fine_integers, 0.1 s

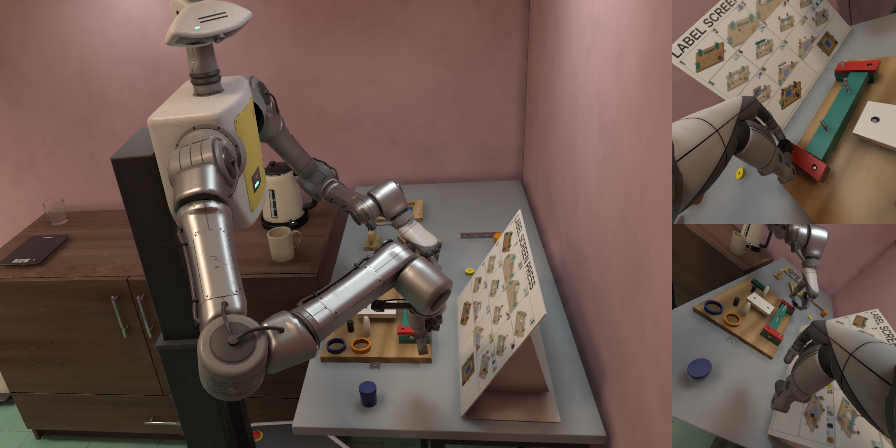R 465 -298 151, 0 0 -100, 13 99 0, 17, tips 16 27 122, 17 75 123, 7 47 80, -11 43 71. L 501 71 71, 0 0 -100, -80 60 0, 9, tips 17 -33 122, 18 -68 123, 7 -48 68, -11 -46 60. Base. Camera 399 -1259 922, -7 89 -45, 99 3 -11
46508,-29843,15097,-2093,-31333,-3,1718,1590,2737,12184,1733,7459,12323,685,4692,7988,-1072,4341,7124,50069,7055,7114,-14116,28046,-45,910,1680,-3298,12199,1808,-6834,12339,703,-4821,6788,-1076,-4637,6016,0,0,0

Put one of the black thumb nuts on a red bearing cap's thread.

46499,-29819,15107,-2093,-31336,21,1716,1650,2803,12179,1691,7465,12321,685,4694,8000,-1069,4342,7081,50107,7039,6640,-14119,28036,-83,0,1578,-3998,12016,1906,-6050,12043,704,-4793,6800,-1073,-4598,6040,0,-3,-2
